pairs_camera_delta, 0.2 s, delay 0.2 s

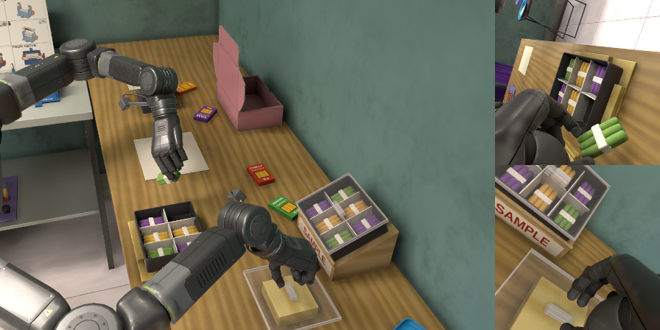R 87 228 1018, -1 81 59, 94 -19 27, 26, tips 15 26 125, 24 67 126, 7 67 125, -10 40 66, -22 39 60. L -176 16 1254, 32 76 56, 12 -62 77, 13, tips 15 -27 124, 16 -67 125, 6 -44 68, -10 -41 61, -22 -40 56. Base. Camera 853, 4 -81 -58

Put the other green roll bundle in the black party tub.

R: position x=+0 y=+0 z=+0 thumb thumb_x=+0 thumb_y=+0 thumb_z=+0 index index_x=+0 index_y=+0 index_z=-1 middle middle_x=+0 middle_y=+0 middle_z=+0 ring ring_x=+0 ring_y=+0 ring_z=+0 little little_x=+0 little_y=-1 little_z=+0 | L: position x=+17 y=+21 z=-42 rotation rx=-1.3 ry=-7.2 rz=-15.3 grip=-13 thumb thumb_x=+0 thumb_y=-4 thumb_z=-1 index index_x=+0 index_y=+3 index_z=-1 middle middle_x=+0 middle_y=+0 middle_z=+1 ring ring_x=+0 ring_y=+0 ring_z=+1 little little_x=+1 little_y=+1 little_z=+0 | base forward=+0 left=+0 turn_left=+0.0
